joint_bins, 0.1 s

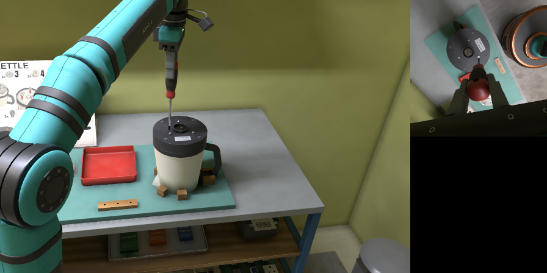R joints 56 1 73 0 106 -106, 378 -475 405, 0 0 -100, -76 65 0, 31. Base. Camera -412 10 811, 67 -51 -54, -57 -82 7

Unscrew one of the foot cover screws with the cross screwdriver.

128 128 128 128 128 169 50 128 128 128
